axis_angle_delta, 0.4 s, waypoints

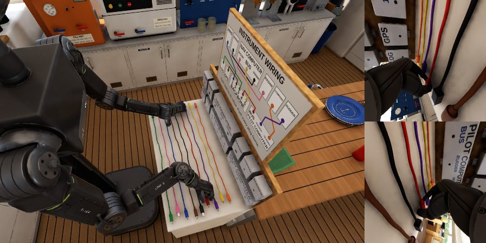R 496 -263 810, 0 -70 -72, 100 0 0, 12, tips 12 22 105, 13 57 105, 5 36 62, -8 34 56, -18 33 51. L 497 279 810, 1 69 -72, -100 2 0, 2, tips 13 -29 103, 13 -50 103, 5 -37 60, -8 -34 54, -18 -33 48. Base. Camera 353 -406 1661, 13 56 -82, 97 -24 -1

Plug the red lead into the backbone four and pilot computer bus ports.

right position: 0.0 -0.1 -0.2; rotation: 0.78 0.52 0.35 0.2; gripper: 0.5; thumb: 0.1 0.6 0.0; index: 0.0 -0.4 0.0; middle: 0.0 0.0 0.0; little: 0.0 0.0 0.0
left position: 0.1 0.0 0.0; gripper: 0.0; thumb: 0.0 -0.2 -0.1; index: 0.0 0.1 0.0; middle: 0.0 0.0 -0.4; ring: 0.0 0.0 -0.3; little: 0.1 0.0 -0.2
base: 0.0 0.0 0.0
